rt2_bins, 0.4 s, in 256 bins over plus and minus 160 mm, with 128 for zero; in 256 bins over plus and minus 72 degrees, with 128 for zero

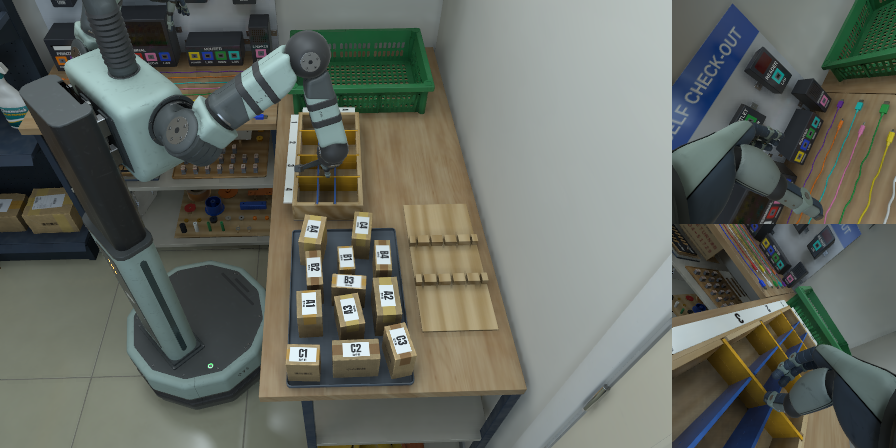R 409 -262 89, 8 4 -100, 65 75 9, 16, tips 13 25 105, 20 53 105, 6 53 105, -8 34 55. L 398 390 282, 1 0 -100, -88 -47 -1, 81, tips 13 10 103, 18 -89 104, 3 -89 105, -11 -90 102. Base. Camera -297 -1030 1098, 45 46 -77, 72 -69 0

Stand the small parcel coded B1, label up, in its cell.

0 127 123 134 128 128 124 192 127 125 128 127 131 129 128 131 128 128 128 128 128 128 128 128 128 128 0 128 128 128 128 128 128 128 128 128 128 128 128 128 128 128
